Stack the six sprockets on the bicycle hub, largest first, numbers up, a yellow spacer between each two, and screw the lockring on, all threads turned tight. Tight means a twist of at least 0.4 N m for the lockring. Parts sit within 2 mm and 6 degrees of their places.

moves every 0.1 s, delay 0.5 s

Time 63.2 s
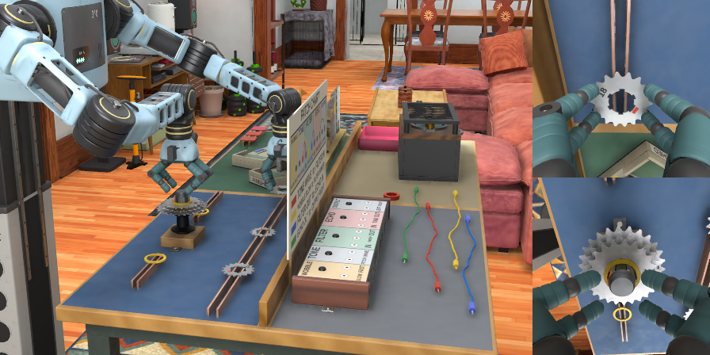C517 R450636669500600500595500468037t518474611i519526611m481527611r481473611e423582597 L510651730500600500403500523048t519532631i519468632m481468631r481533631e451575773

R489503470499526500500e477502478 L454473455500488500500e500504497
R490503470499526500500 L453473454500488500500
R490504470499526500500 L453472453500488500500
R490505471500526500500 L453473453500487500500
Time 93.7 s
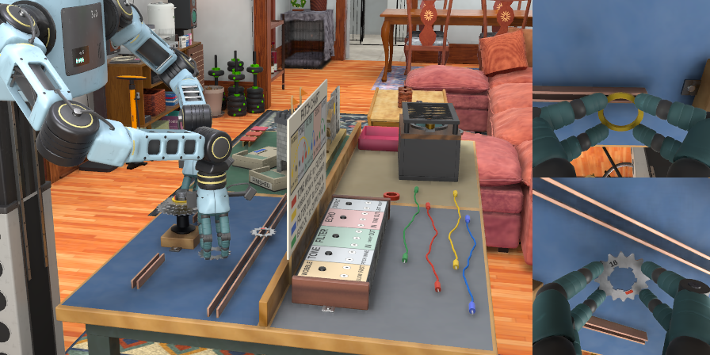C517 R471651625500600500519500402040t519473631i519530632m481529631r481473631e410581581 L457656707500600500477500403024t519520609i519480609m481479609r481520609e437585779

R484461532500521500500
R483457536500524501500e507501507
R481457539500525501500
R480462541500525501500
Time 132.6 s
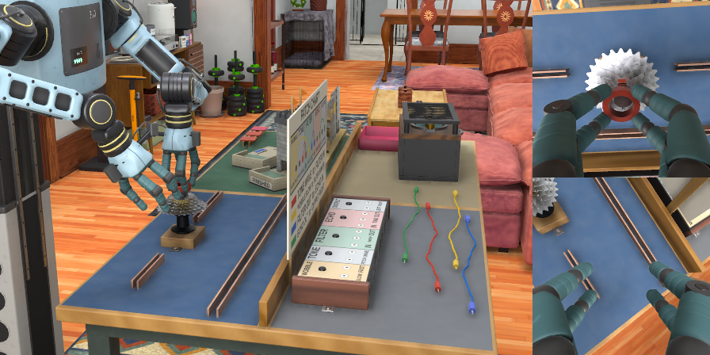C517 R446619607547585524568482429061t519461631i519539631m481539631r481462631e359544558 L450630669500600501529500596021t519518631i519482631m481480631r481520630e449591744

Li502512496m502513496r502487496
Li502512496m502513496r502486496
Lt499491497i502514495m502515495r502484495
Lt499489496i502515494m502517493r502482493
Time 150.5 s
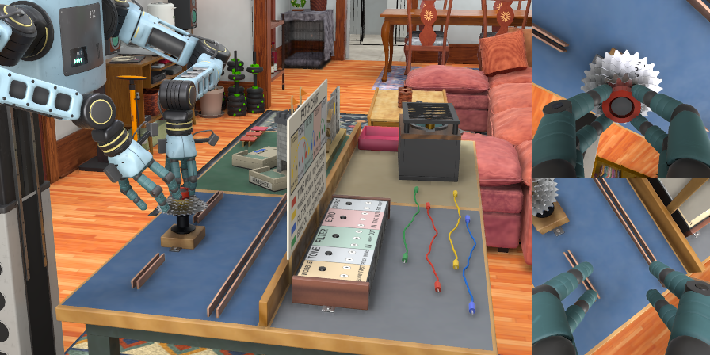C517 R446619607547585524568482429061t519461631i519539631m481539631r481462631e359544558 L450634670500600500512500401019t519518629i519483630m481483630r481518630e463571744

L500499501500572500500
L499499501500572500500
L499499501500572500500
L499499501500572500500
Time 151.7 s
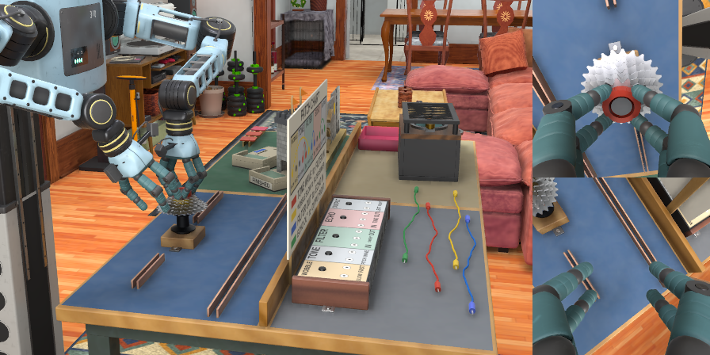C517 R446619607547585524568482429061t519461631i519539631m481539631r481462631e359544558 L450635669500600500421500561019t519518629i519483630m481483630r481518630e467557740

L499499502500529500500
hold
hold
hold
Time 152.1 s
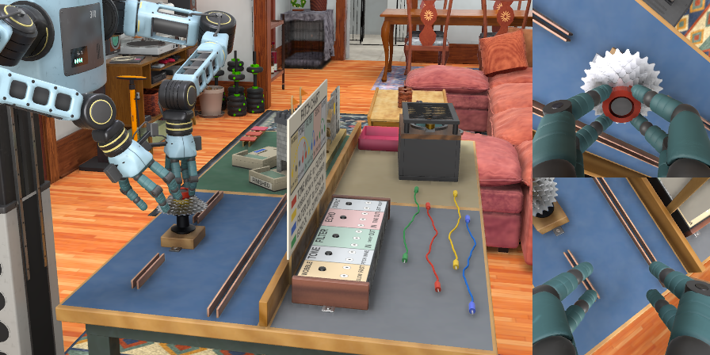C517 R446619607547585524568482429061t519461631i519539631m481539631r481462631e359544558 L450635669500600500487500599019t519518629i519483630m481483630r481518630e468553739

Li501535480m501534481r501465479
L500499502500499500500t499489496i501519492m501518492r501480491
L499499502500498500500t500501500i500500499m500500499r500501500
L499500502500485500500t500502500i500498500m500498500r500502500
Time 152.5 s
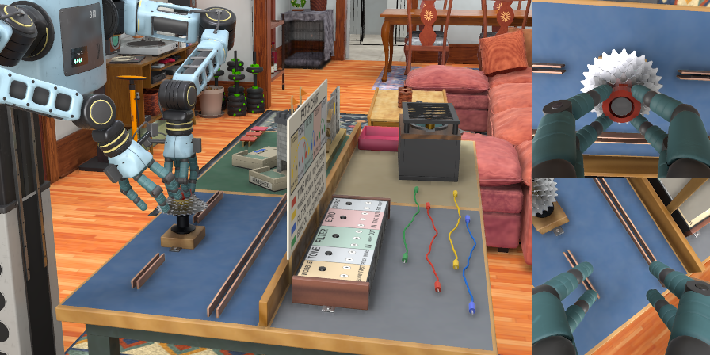C517 R446619606547585524568482429061t519461631i519539631m481539631r481462631e359544558 L450635669500600500521500598019t519518629i519483630m481483630r481518630e468552739

L499500501500465500500t500504500i500497500m500497500r500504500
L499500501500446500500i500498500
L500500501500434500500i500498500r500503500
L499501502500429500500t500499500
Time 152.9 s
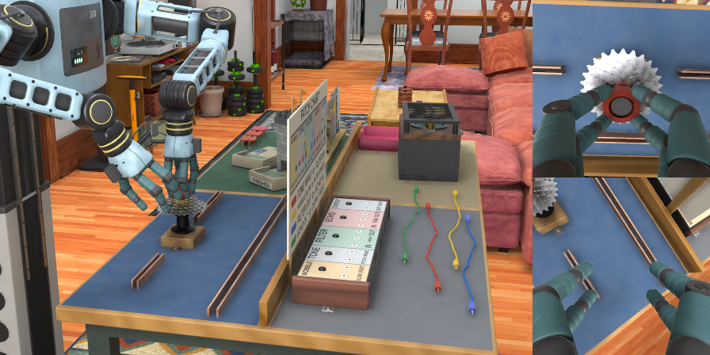C517 R446619607547585524568482429061t519461631i519539631m481539631r481462631e359544558 L450635669500600500520500598022t519519629i519481630m481481630r481519630e468552739

L500501501500427500500t500499500i500498500
L499501502500427500500
L500501501500427500500i500500499
L499501501500427500500
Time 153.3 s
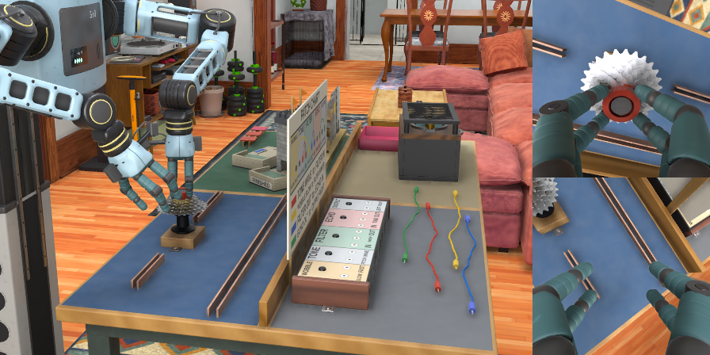C517 R446619607547585524568482429061t519461631i519539631m481539631r481462631e359544558 L450634669500600500484500599028t519522630i519479631m481478630r481522630e468554739

L499501501500427499500i500501500
L499501501500427499500
L499501501500427499500
L499501501499427500500
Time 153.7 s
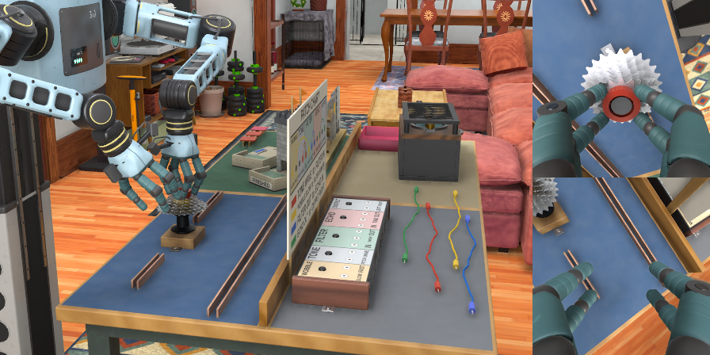C517 R446619607547585524568482429061t519461631i519539631m481539631r481462631e359544558 L450634669500600500419500558029t519522630i519477631m481478630r481523631e467557740

L499501501499428500500
L499501502499428500500
L499501501500427500500
L499501501500427500500
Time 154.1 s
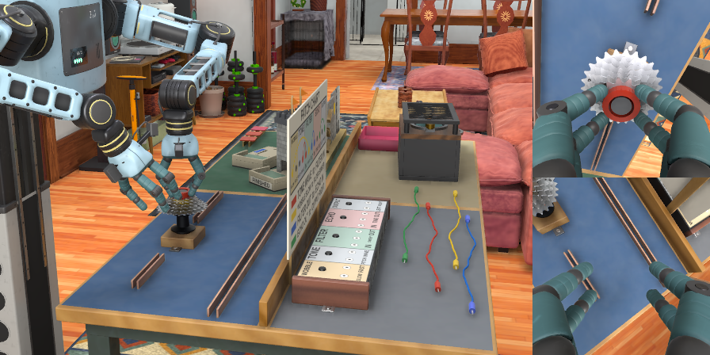C517 R446619607547585524568482429061t519461631i519539631m481539631r481462631e359544558 L450634669500600500404500473028t519522630i519478630m481478630r481523631e466563742

L500501501500427500500
L500501501500427500500
L499501501500427500500
L499501501500427500500
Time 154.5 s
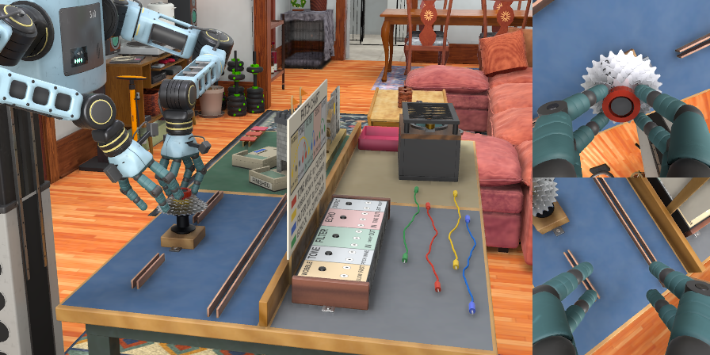C517 R446619607547585524568482429061t519461631i519539631m481539631r481462631e359544558 L450634669500600500451500413028t519522630i519478630m481478630r481523631e464567744

L499501501500427500500
L499501501500428500500
L499501501500428500500
L499501501500427500500
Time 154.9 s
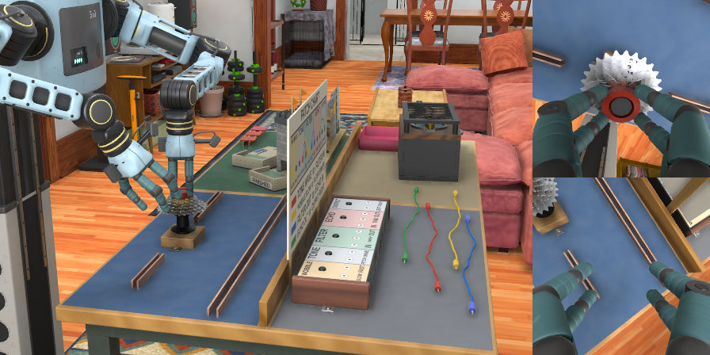C517 R446619607547585524568482429061t519461631i519539631m481539631r481462631e359544558 L450634669500600500518500402028t519522630i519478630m481478630r481523631e462571745

L499501501500427500500
L499501501500427500500t500501500i500498500m500499500r500501500
L499501501500427500500e489514499
L499501501500427500500
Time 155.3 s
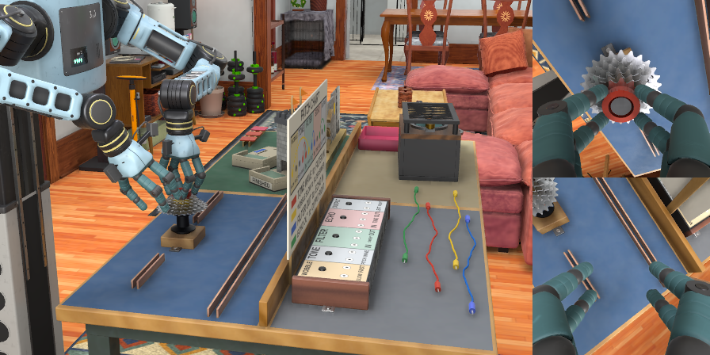C517 R446619607547585524568482429061t519461631i519539631m481539631r481462631e359544558 L450634669500600499583500444028t519522630i519478630m481478630r481523631e459577746

L500501502500427500500t500501500i500498500m500498500r500501500
L500501501500439500500t500502501r500501500
L500501502500460500500r500502500
Lt500502501m500498500
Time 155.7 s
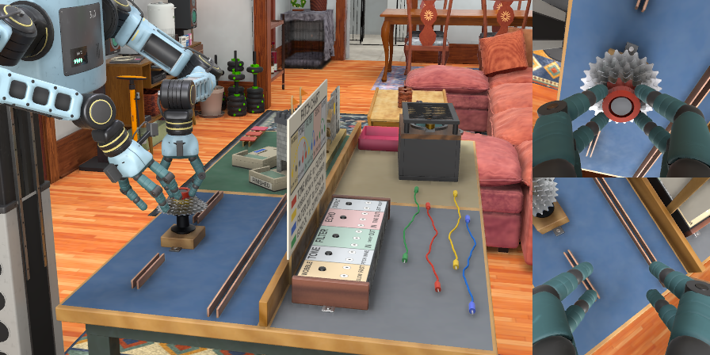C517 R446619607547585524568482429061t519461631i519539631m481539631r481462631e359544558 L450634669500600499596500529030t519522630i519477630m481477630r481524631e455584746

L499501501i500499501
Lm500499501
Lt499501500
Lt499496500i500505500m500504500r500496500
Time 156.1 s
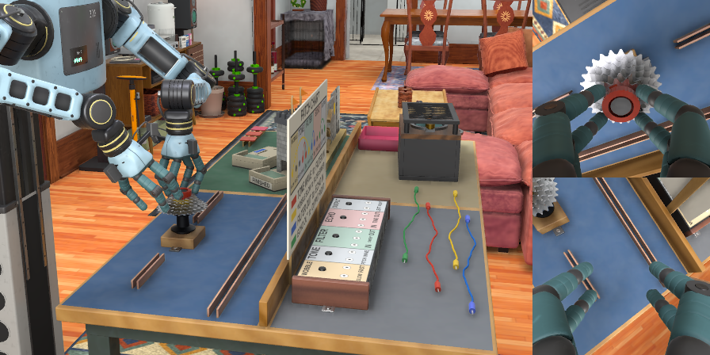C517 R446619607547585524568482429061t519461631i519539631m481539631r481462631e359543558 L450634669500600500555500583033t519524630i519475630m481476630r481525631e451588746

L499501501500502500500m500505500
L499501501500504500500t500496500i500505500m500505500
L499501501500507500500t500496500i500499500m500505500r500496500
L499501501500513500500t500501500m500499500r500496500
L499501501500532500500m500499500
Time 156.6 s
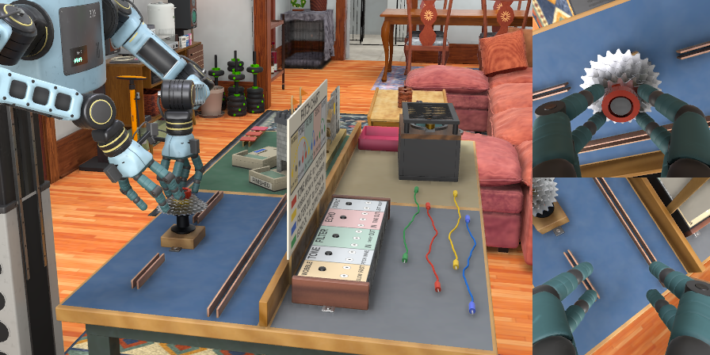C517 R446619607547585524568482429061t519461631i519539631m481539631r481462631e360543558 L450634669500600500550500587035t519525631i519474631m481474631r481526631e450589746

L499501501500551500500t500495498i500509497m500509497r500493498
L500501501500567499500t500484495i500524491m500523491r500479492
L499500501500573500500t500477490i500534483m500534483r500467483
L500500501500576500500t500476488i500535480m500536479r500464479
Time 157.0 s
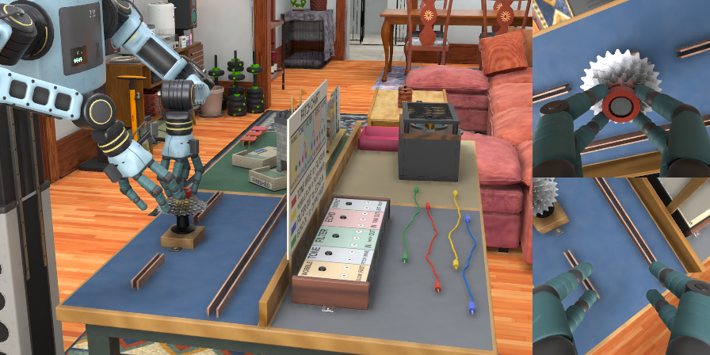C517 R446619607547585524568482429061t519461631i519539631m481539631r481462631e359543558 L450634669500600500553500585027t518522631i519478631m481478631r481522631e451589746

L500500501500577500500t500477489r500466480
L500500502500577500500
L499499502500577500500
L500499501500577500500m500534480
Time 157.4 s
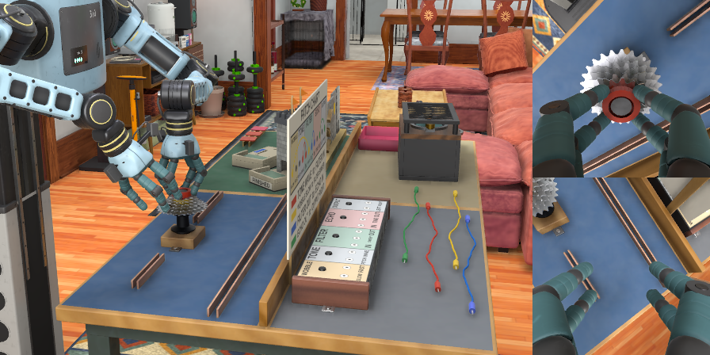C517 R446619607547585524568482429061t519461631i519539631m481539631r481462631e359543558 L450635669500600500589500545021t519518630i519481630m481482630r481519630e455584746

L500499501500577500500
L500499501500577499500
L500499501500577499500
L500499501500577499500
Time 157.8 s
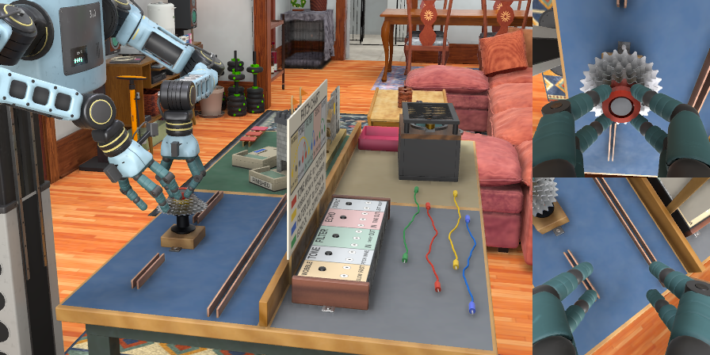C517 R446619607547585524568482429061t519461631i519539631m481539631r481462631e359543558 L450635669500600500593500464019t520517629i519482630m481483630r481518630e459577746

L500499501500577500500
L500499501500577500500
L500499501500577500500
L500499501499577500500
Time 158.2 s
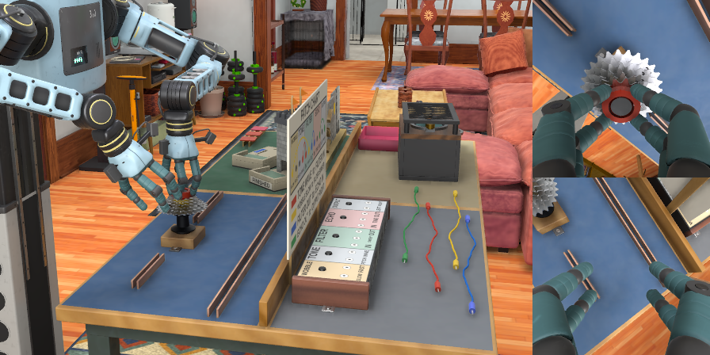C517 R446619607547585524568482429061t519461631i519539631m481539631r481462631e359543558 L450635669500600500536500407019t520517629i519482630m481483630r481518630e462572744

L500499501499578500500
L499499501500578500500
L499499501500577500500
L499499501500577500500
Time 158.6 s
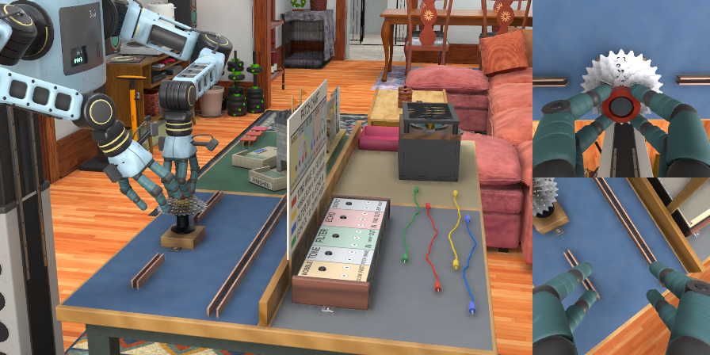C517 R446619607547585524568482429061t519461631i519539631m481539631r481462631e359543558 L450635669500600500455500411019t520517629i519482630m481483630r481518630e464566743

L499499501500577500500
L499499501500577500500
L499499501500577500500
L499499501500577500500
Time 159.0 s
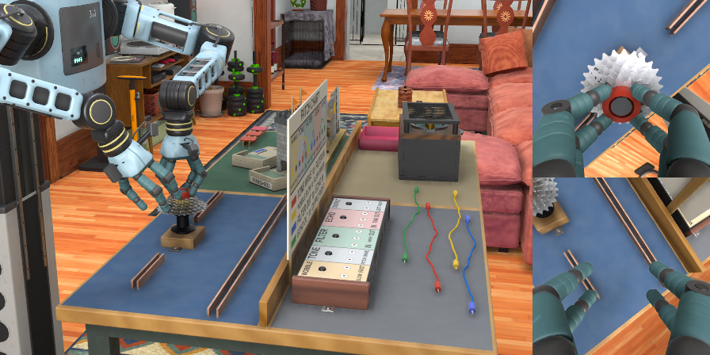C517 R446619607547585524568482429061t519461631i519539631m481539631r481462631e359543558 L450635669500600500403500474019t520517629i519482630m481483630r481518630e466561742

L499499501500578500500t498479490i501534480m501534479r501466480
L499499501500578500500i501534480m501534479r501466480
L499499501501574500500i501534480m501534479r501466480
L499499501501554500500i501534480m501534479r501466480
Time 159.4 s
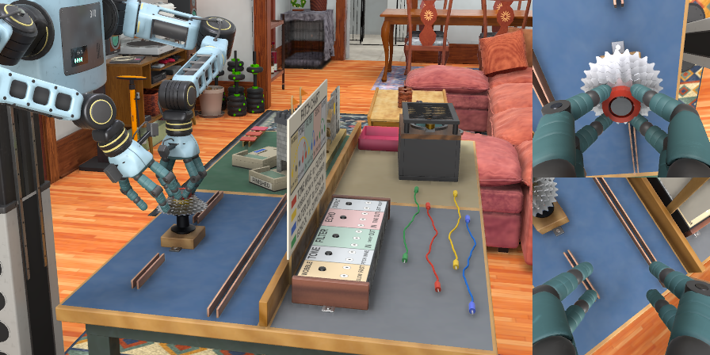C517 R446619607547585524568482429061t519461631i519539631m481539631r481462631e359543558 L450635669501600500416501554019t520517629i519482630m481483630r481518630e467557740

L499499501501531500500i501534480m501534479r501466480
L499499502500513500500i501534480m501534479r501466480
Li501534481m501534480r501466481
Li501534480m501534479r502466480
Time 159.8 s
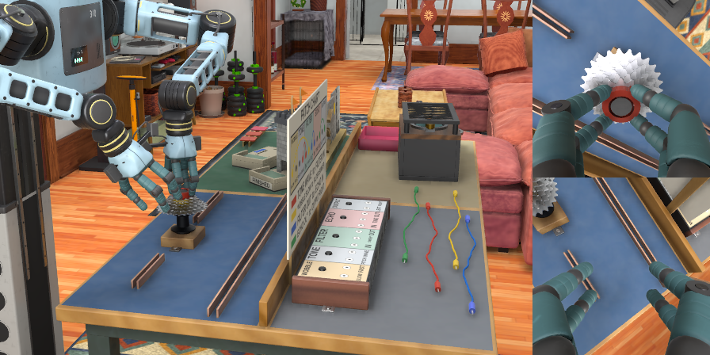C517 R446619607547585524568482429061t519461631i519539631m481539631r481462631e359543558 L450635669501600500474501597019t519517629i519482630m481483630r481518630e468554739

Li502534480m502535479r502466480
L499499501500499500500t499489496i501519492m501519492r501482492
L499499501500498500500t500499500i500500501m500499500r500500501
L499499501500486500500t500502500i500498500m500498500r500502500
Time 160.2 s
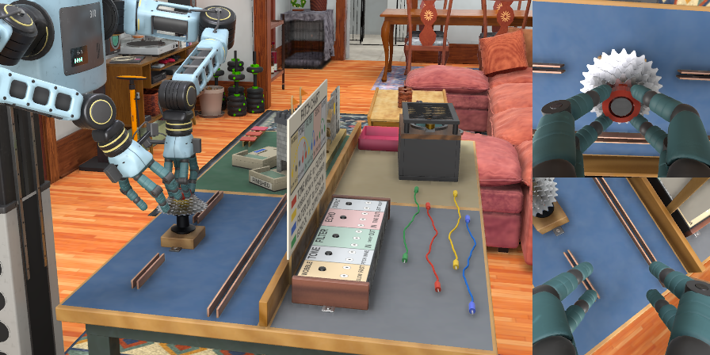C517 R446619607547585524568482429061t519461631i519539631m481539631r481462631e359543558 L450635669500600500521500598019t519517629i519482630m481483630r481518630e468552738

L499500501500465500500t500503500i500496500m500496500r500504500
L499500501500446500500t500503499
L500500501500434500500
L500500501500429500500t500501500i500498500
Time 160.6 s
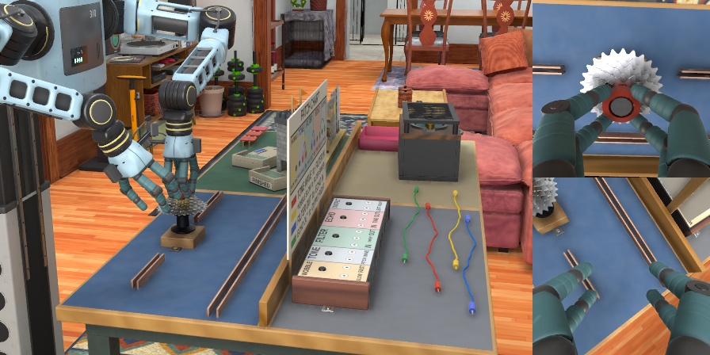C517 R446619607547585524568482429061t519461631i519539631m481539631r481462631e359543558 L450635669500600500520500598021t519518630i519481630m481482630r481519630e468552738

L499501502500427500500
L499501501499427500500m500498500r500501500
L499501502499427500500t500501501i500499500r500502500
L499501501499427500500
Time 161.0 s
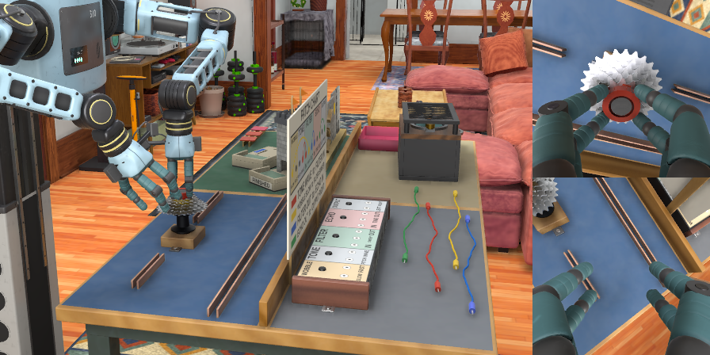C517 R446619607547585524568482429061t519461631i519539631m481539631r481462631e359543558 L450634669500600500484500599028t519522629i519478630m481478630r481522630e468553738

L499501502500427500500t499502500i500498500m500498500
L499501501500428500500t499502501r500501501
L500501501500428500500i500498501r500501501
L499501501500428500500
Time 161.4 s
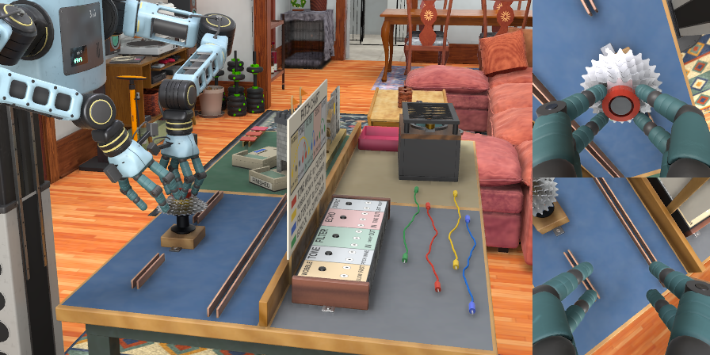C517 R446619607547585524568482429061t519461631i519539631m481539631r481462631e359543558 L450634669500600500413500550030t519523630i519477630m481477630r481523630e467558741

L500501501500427499500t500501500r500501500
L499501501500427500500
L499501501500427499500
L499501501500427500500
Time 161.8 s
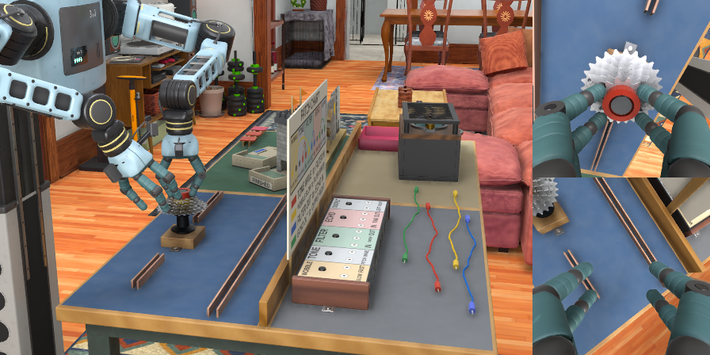C517 R446619607547585524568482429061t519461631i519539631m481539631r481462631e359543558 L450634669500600500403500474034t518525631i519475631m481475631r481525631e466562742

L499501501500427500500
L499501501500427500500
L499501501500427500500
L500501501500428499500
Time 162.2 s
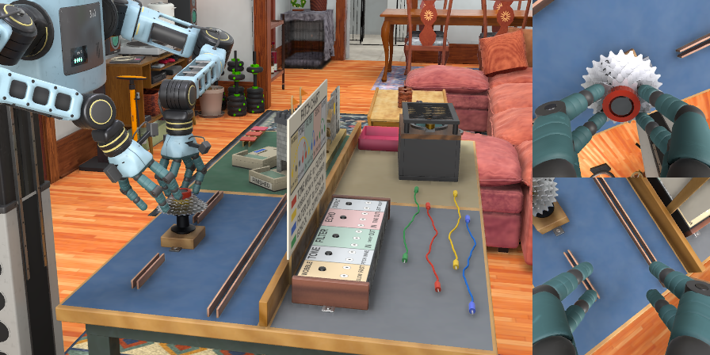C517 R446619607547585524568482429061t519461631i519539631m481539631r481462631e359543558 L450634669500600500451500413036t518526631i519474631m481475631r481526631e464567743

L499501501500428499500
L499501501500428499500
L499501501500427500500
L499501501500427500500
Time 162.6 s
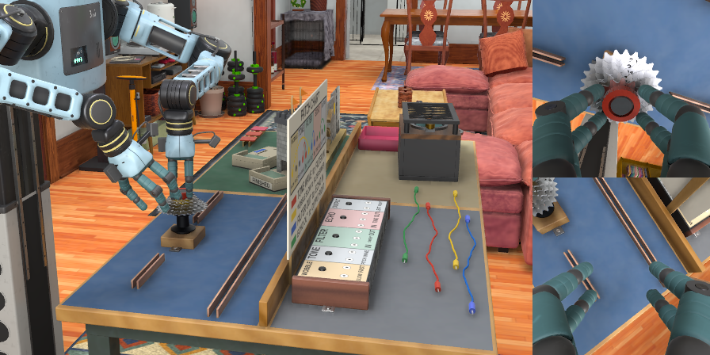C517 R446619607547585524568482429061t519461631i519539631m481539631r481462631e359543558 L450634669500600500528500404036t518526631i519474631m481475631r481526631e462572745

L500501501500427500500
L499501501500427500500
L499501501500427500500
L499501502500427499500
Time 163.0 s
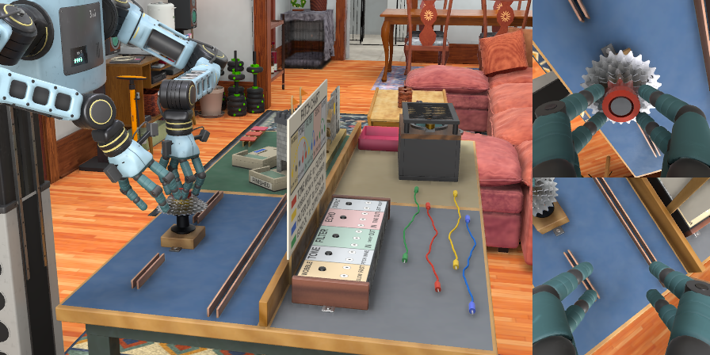C517 R446619607547585524568482429061t519461631i519539631m481539631r481462631e359543558 L450634669500600500588500452036t518526631i519474631m481475631r481526631e459577745

L499501502500428499500
L500501501500439499500
L500501501500460500500
hold
